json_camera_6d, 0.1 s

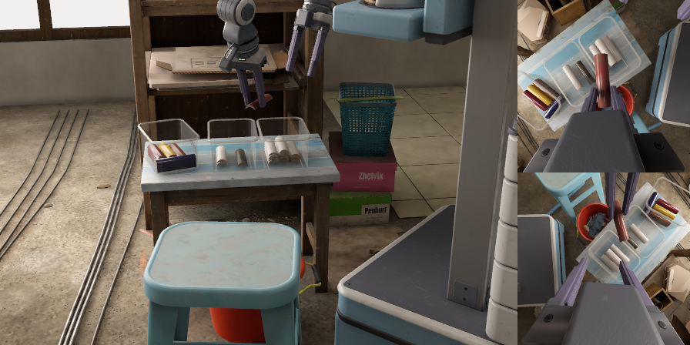R 101 -249 1817, -24 96 13, -69 -26 67, 60. L -8 -168 1774, 16 75 64, 91 14 -39, 25. Camera 1044, -1 -93 -38
{"right": {"position": [0.101, -0.249, 1.817], "rotation": [-0.683, -0.070, -0.727, -0.690, -0.264, 0.674], "gripper": 0.060}, "left": {"position": [-0.008, -0.168, 1.774], "rotation": [0.384, -0.644, 0.662, 0.909, 0.138, -0.393], "gripper": 0.025}}

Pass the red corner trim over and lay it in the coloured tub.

{"right": {"position": [0.103, -0.253, 1.822], "rotation": [-0.691, -0.071, -0.720, -0.682, -0.266, 0.681], "gripper": 0.060}, "left": {"position": [-0.072, -0.166, 1.795], "rotation": [0.165, -0.667, 0.727, 0.983, 0.050, -0.177], "gripper": 0.021}}
